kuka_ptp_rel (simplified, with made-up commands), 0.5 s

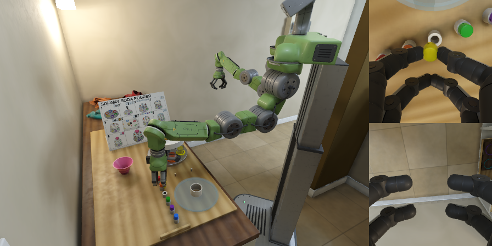R joints 34 14 81 18 119 149 43, 495 -478 194, 0 0 -100, 75 66 0, 34, tips 19 -25 130, 18 25 130, -18 24 130, -18 -25 130. L joints 41 22 57 23 45 -126 -63, 491 556 92, 0 1 -100, -39 92 1, 10, tips 19 13 145, 18 -14 146, -18 -3 146, -18 6 145. Torso joints 744. Base. Camera 139 1122 719, 34 -82 -46, -93 -38 -1

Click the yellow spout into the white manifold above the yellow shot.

R: PTP_REL {A1 -0.06, A2 -0.03, A3 0.05, A4 0.00, A5 -0.04, A6 0.02, A7 0.03}
R: GRIP(34.2)
L: PTP_REL {A1 -9.60, A2 -11.38, A3 21.76, A4 -3.81, A5 7.91, A6 -11.78, A7 14.92}
L: GRIP(0.0)
